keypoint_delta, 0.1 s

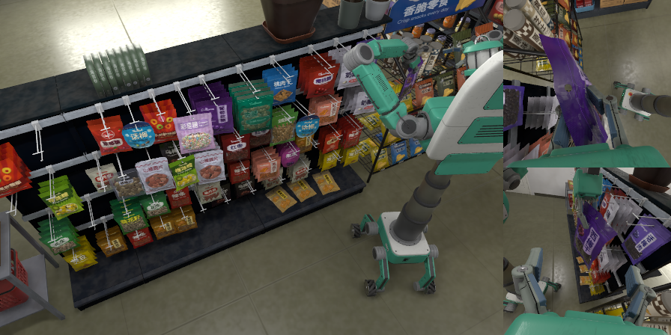R 1016 1046 1628, -90 42 -11, -12 0 99, 116. L 842 1099 1604, 48 82 30, 52 0 -85, 2. Base. Camera 2389, -1 76 65, 100 2 0

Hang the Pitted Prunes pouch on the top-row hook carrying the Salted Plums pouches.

R499500500 L499500500498499503503499495
